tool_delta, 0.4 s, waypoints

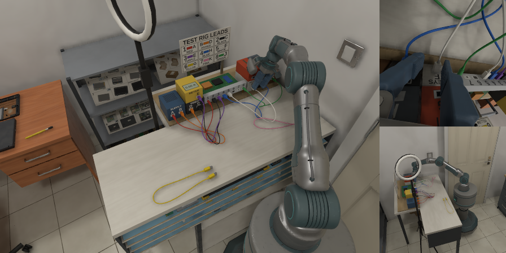R 307 809 1029, -31 95 3, -87 -27 -42, 40. Base. Camera 873, -4 73 68, 100 6 0

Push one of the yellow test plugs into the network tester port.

R542501463500500500500 B500500500
